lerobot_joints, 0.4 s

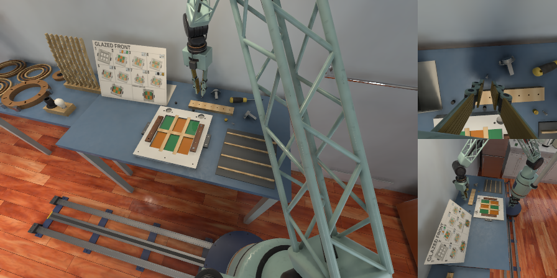R joints -31 50 85 -2 45 44, 798 461 936, 2 -1 -100, -20 -98 1, 23. Torso joints 164. Base. Camera 50 227 1581, 55 13 -82, 24 -97 0
{"j1.pos": -31.4, "j2.pos": 50.1, "j3.pos": 84.7, "j4.pos": -1.7, "j5.pos": 44.7, "j6.pos": 44.3, "grip.pos": 13, "t1.pos": 163.5, "forward.pos": 0.0, "left.pos": 0.0, "turn_left.pos": 0.0}

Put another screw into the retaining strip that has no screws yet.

{"j1.pos": -31.5, "j2.pos": 50.9, "j3.pos": 85.4, "j4.pos": -2.1, "j5.pos": 42.2, "j6.pos": 43.1, "grip.pos": 13, "t1.pos": 163.5, "forward.pos": 0.1, "left.pos": -0.1, "turn_left.pos": 0.0}
